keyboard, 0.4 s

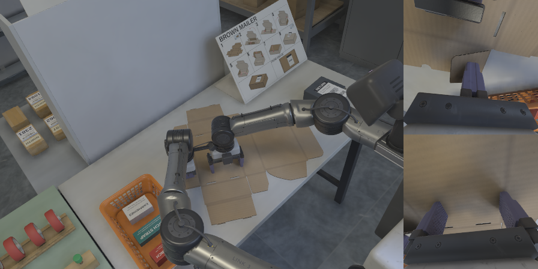R -26 948 748, 0 100 0, 98 0 19, 94. L -157 919 694, 0 100 1, 21 1 -98, 0. Base. Camera 1743, -9 72 69, 99 12 0

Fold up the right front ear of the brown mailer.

L> a1 f18 w7
